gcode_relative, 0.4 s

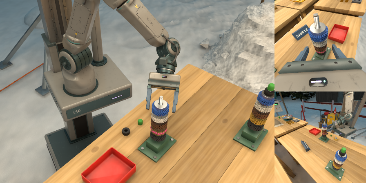R 497 156 166, 64 -51 -58, -63 -78 -1, 81. Camera 1070 -262 869, -65 37 -67, 49 87 0

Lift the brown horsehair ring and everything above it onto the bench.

G91 G1 X23.2 Y-17.8 Z-18.2 A0.0 B0.0 C0.0 S71.5
